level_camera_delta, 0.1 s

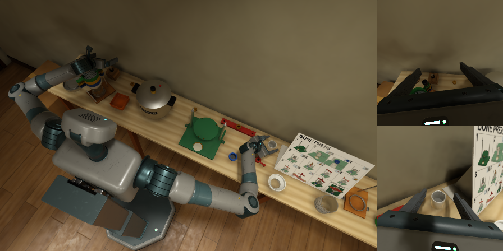R 591 1323 559, 79 50 35, 41 0 -91, 89. L -454 1067 995, 18 57 80, 98 0 -22, 128. Base. Camera 1411, 4 89 45, 100 -5 0

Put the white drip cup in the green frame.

R510531507501500501497 L500500500
